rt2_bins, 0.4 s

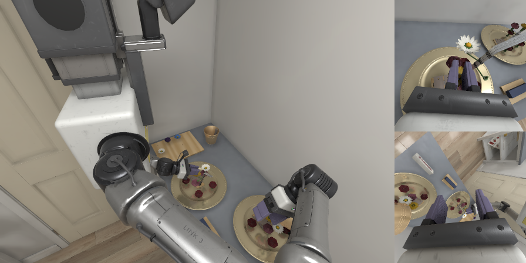R 414 -332 409, -58 2 -82, -81 11 58, 60. L 290 78 146, 92 -5 -39, -5 -100 0, 12. Base. Camera 151 -542 975, 17 73 -66, 97 -23 0

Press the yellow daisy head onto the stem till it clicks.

0 128 128 128 128 128 128 91 123 129 136 128 128 128 224 128 128 128
